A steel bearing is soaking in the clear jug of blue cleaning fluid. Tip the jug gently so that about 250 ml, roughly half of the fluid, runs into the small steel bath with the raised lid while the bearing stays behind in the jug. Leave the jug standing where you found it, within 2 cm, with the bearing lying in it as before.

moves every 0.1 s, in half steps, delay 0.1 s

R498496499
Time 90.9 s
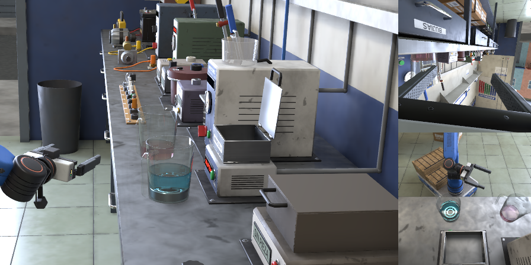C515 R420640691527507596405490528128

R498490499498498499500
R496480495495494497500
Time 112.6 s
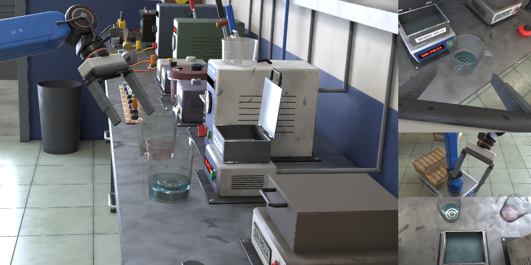C515 R464603655556574464446500416128

hold
hold
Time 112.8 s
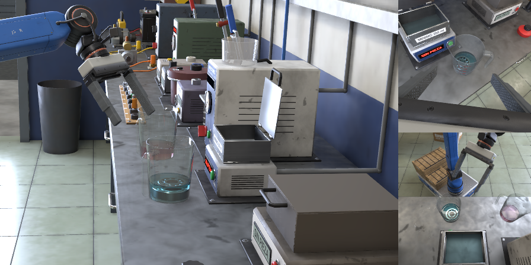C515 R464603655556574464446500416128

hold
hold
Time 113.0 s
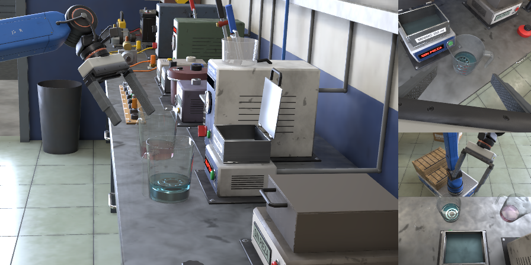C515 R464603655556574464446500416128

done
